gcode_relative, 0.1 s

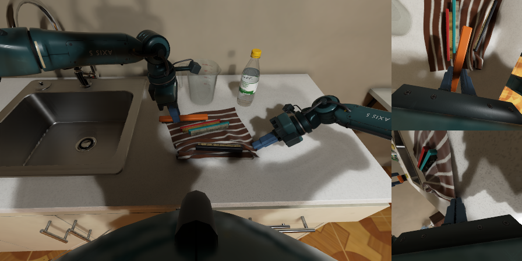R 466 -194 934, -8 76 -64, 9 -64 -77, 2. L 519 60 1015, 1 -17 -99, -100 -5 0, 19. Base. Head 0 48. Camera 108 0 1402, 67 0 -74, 0 -100 0

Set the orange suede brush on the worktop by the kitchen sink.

T1 G91 G1 X-4.0 Y0.2 Z-0.6 A0.0 B0.0 C-0.7 S2.8
T2 G91 G1 X-0.4 Y0.8 Z0.6 A0.0 B0.0 C0.0 S12.8
